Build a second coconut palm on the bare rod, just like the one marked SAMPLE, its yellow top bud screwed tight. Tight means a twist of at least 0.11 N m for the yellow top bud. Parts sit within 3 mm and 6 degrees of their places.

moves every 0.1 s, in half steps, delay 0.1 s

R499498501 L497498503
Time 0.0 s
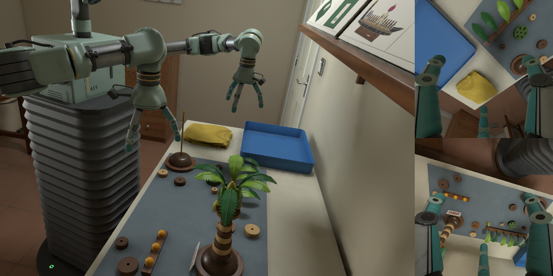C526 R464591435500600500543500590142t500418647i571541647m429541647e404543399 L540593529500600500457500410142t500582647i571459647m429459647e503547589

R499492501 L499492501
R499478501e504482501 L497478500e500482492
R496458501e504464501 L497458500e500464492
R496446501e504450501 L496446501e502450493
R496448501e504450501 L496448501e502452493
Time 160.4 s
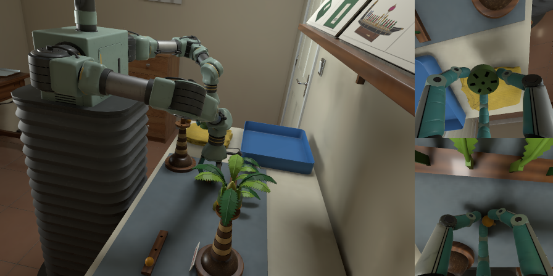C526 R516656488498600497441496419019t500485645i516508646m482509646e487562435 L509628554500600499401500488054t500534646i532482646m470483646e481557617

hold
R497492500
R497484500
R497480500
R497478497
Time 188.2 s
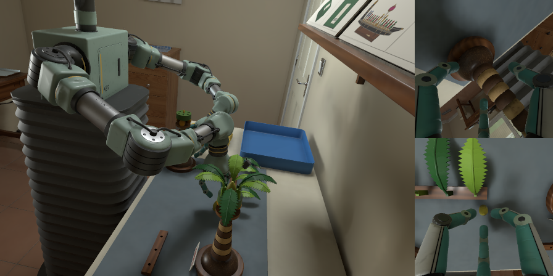C526 R520645447511599494437502422032t500476646i520512646m479512646e469580396 L490641516439577479492468405099t500558646i550471646m451471647e495583590

hold
R497514500501502499500
R497530500
R496544499
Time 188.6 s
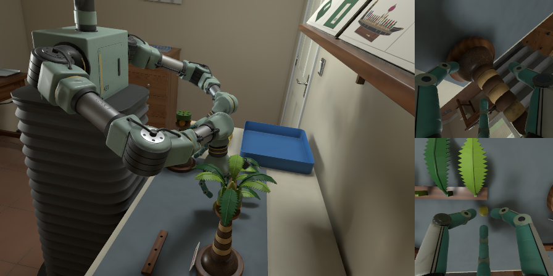C526 R520646447511599495437503423032t500476646i520512646m479512646e469581396 L490641515440577479492468406099t500558646i550471646m451471647e495583590

R496544499
R499536499e500514508
R497526500t500503500i497498500m503498500e501506507
R499514501t500510500i496498500m508495500e503500506
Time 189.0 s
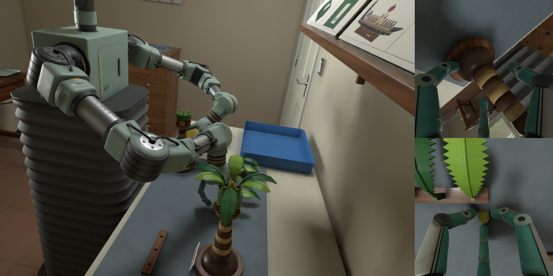C526 R519654447511599495436503423032t500476646i520512646m479512646e468585397 L490641515440577479492468406099t500558646i550471646m451471647e495583590

Rm504498500
Rt500504500i496498500m504498500
Rt500499500i499499500
Rt500502499i496497498m505497498
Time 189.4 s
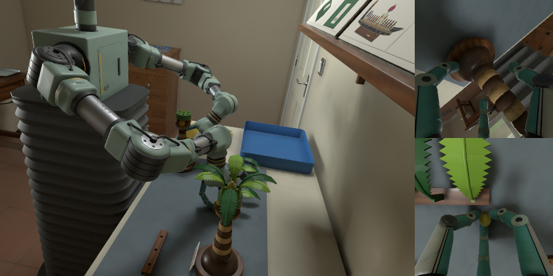C526 R519655447511599495436503423020t500484646i517510647m484509647e468585397 L490641515440577479492468406099t500558646i550471646m451471647e495583590

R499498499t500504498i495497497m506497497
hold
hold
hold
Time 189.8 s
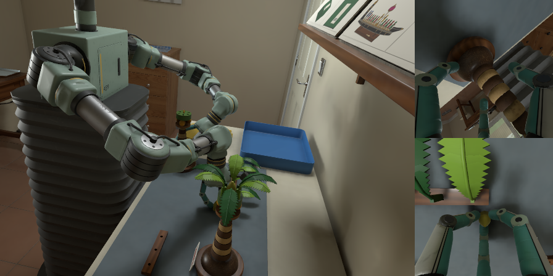C526 R520656447511599495436503423018t500484646i516509646m485508646e468585397 L490641515440577479492468406099t500558646i550471646m451471647e495583590

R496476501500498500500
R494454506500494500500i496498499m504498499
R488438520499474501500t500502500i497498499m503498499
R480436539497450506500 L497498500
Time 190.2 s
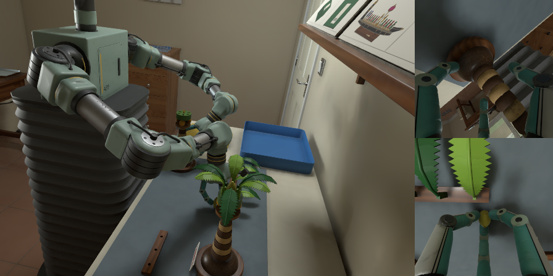C526 R519651448511599495438503421018t500484646i516510646m486509646e468583397 L490641515439577479492468406099t500558646i550471646m451471647e495583590

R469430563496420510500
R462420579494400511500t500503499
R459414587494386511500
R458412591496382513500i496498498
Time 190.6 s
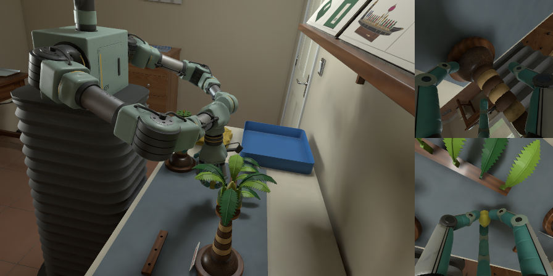C526 R514639459508600497483498401019t500484647i517509646m486508646e474573399 L490641515440577479492468406099t500558646i550471646m451471647e495583590

R459410590497380511500t500504498i495497498m504498498e539424557
R459410590500380511500
R461410586501380510500
R464410586504380510500
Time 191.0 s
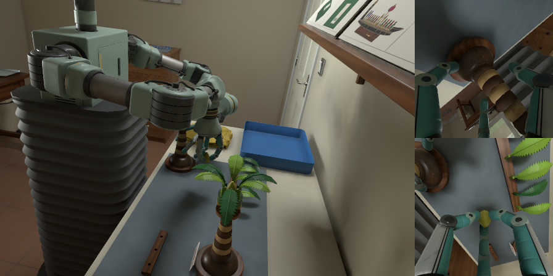C526 R507623475503600499554498416018t500484646i516510646m486508646e481558409 L490641516439577479492468406099t500558646i550471646m451471647e495583590

R466410583504380510500
R469410583506380509500e515428567
R469412580507380507500e512438569
R468414579510380507500
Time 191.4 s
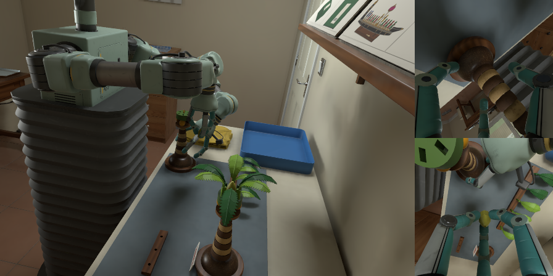C526 R501607490497600501597503474018t500484646i516510646m486509646e484544420 L490641516439577479492468406099t500558646i550471646m451471647e495583590

R461422577511380506500
R454434573513384504500
R448450564513396504500
R448466553511412503500
